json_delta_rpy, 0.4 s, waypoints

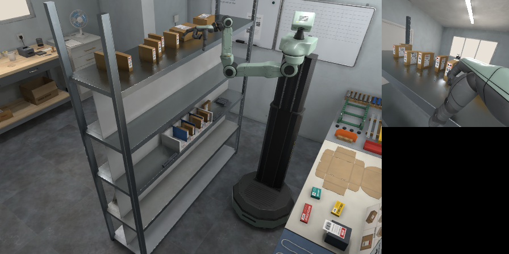R 372 -587 809, 56 -19 -81, 26 -88 39, 99, tips 20 -20 145, 27 50 77, 5 146 146, -13 45 71. Base. Camera 1884 480 1440, -66 -47 -58, -59 81 1

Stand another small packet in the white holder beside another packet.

{"arm": {"position": {"x": -2.2, "y": -142.4, "z": 52.7}, "rotation": {"roll": 11.9, "pitch": 10.4, "yaw": -8.8}, "thumb": {"thumb_x": 0.3, "thumb_y": 0.1, "thumb_z": 0.5}, "index": {"index_x": -0.4, "index_y": -0.8, "index_z": 0.6}, "middle": {"middle_x": -0.1, "middle_y": 0.0, "middle_z": 0.0}, "ring": {"ring_x": 0.0, "ring_y": 0.4, "ring_z": 0.6}}, "base": {"forward": -0.2, "left": 0.0, "turn_left": 0.0}}
